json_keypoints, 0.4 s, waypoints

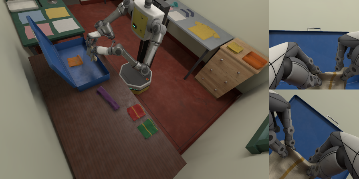R 659 -21 1006, 53 1 -85, 85 1 53, 0, tips 16 38 136, 26 51 135, 8 54 137, -11 47 60. L 658 57 1006, 40 -67 -63, -84 -1 -54, 0, tips 16 -39 136, 27 -53 136, 10 -55 137, -11 -46 60. Base. Camera 947 902 1776, -41 -36 -84, -80 58 14
{"right": {"points": [595.0, -21.6, 1107.6, 650.1, -21.0, 1000.6, 667.1, -20.7, 1011.2], "thumb": [16.3, 38.3, 136.1], "index": [26.3, 51.4, 134.8], "middle": [7.7, 54.1, 136.6], "ring": [-10.8, 46.9, 60.2]}, "left": {"points": [609.5, 137.4, 1081.5, 649.3, 57.1, 1001.0, 666.2, 57.2, 1011.7], "thumb": [16.4, -38.8, 136.1], "index": [26.8, -53.4, 135.5], "middle": [9.6, -55.0, 137.1], "ring": [-11.0, -46.2, 60.2]}, "base": [0.0, 0.0, 0.000]}

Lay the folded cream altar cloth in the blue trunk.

{"right": {"points": [595.5, -21.8, 1107.4, 650.6, -21.3, 1000.3, 667.5, -21.0, 1010.8], "thumb": [19.3, 59.2, 129.1], "index": [23.7, 44.8, 132.6], "middle": [6.1, 46.1, 131.7], "ring": [-10.8, 47.0, 60.2]}, "left": {"points": [610.0, 137.2, 1081.3, 649.5, 56.9, 1000.7, 666.8, 57.0, 1011.6], "thumb": [19.4, -59.8, 130.0], "index": [23.4, -44.9, 131.7], "middle": [6.4, -44.2, 131.4], "ring": [-11.0, -46.0, 60.0]}, "base": [14.9, -116.2, -0.003]}
